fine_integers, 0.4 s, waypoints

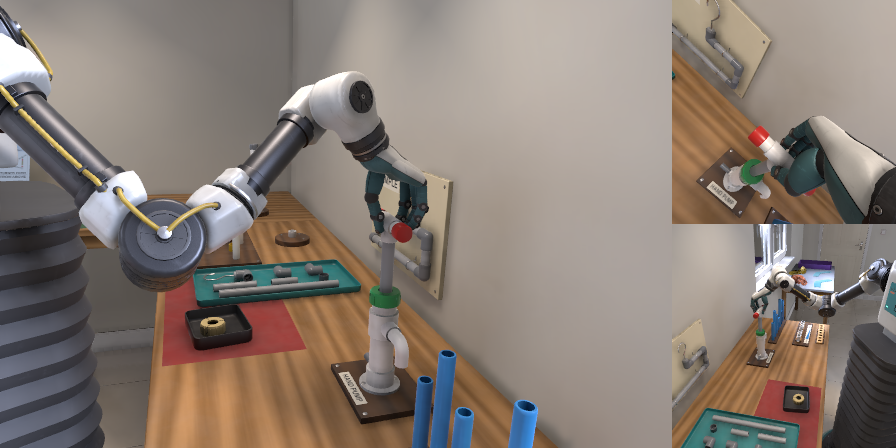R 514 -427 1104, 0 2 -100, 97 -25 0, 16, tips 17 29 123, 20 62 125, 1 59 125, -13 58 120, -27 57 109. Base. Camera -86 -952 1313, 65 71 -26, 74 -67 3
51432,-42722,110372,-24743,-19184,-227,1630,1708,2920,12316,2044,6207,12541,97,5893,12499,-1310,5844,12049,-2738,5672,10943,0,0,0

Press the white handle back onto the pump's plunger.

51438,-42735,109461,-24762,-19205,-228,87,2414,8489,8498,1947,2786,10724,443,4313,11659,-1205,5155,11794,-2742,5667,10944,-1,-4,-2
